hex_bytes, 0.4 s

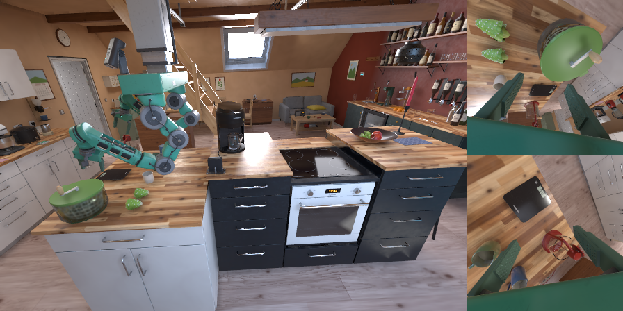R -878 396 1404, -42 91 -1, -87 -40 28, 104. L -760 455 879, -34 89 31, -94 -31 -15, 78. Base. Camera 753, -2 42 91, 100 4 0

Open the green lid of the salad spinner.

8008008008008008000007309E282289E83FB53400800800800
